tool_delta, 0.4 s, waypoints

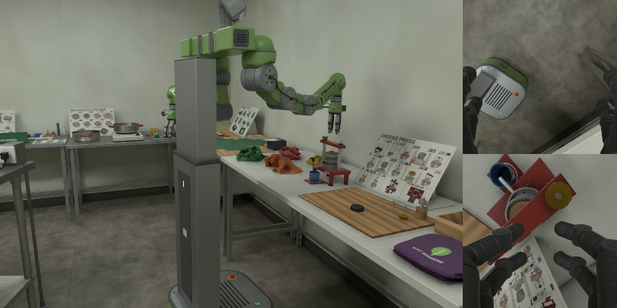R 549 259 1788, 0 100 -1, 40 1 91, 30, tips 18 -23 146, 18 23 147, -18 23 147, -18 -23 147. L -345 332 2056, 1 100 0, 42 0 91, 126, tips 18 74 147, 18 -74 147, -18 -74 147, -18 74 147. Base. Camera 530, 0 22 98, 100 -1 0

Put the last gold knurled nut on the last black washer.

R491502505500501500499t499500501i500500500m500500500r500500500 L492502496500501500500 B544448390
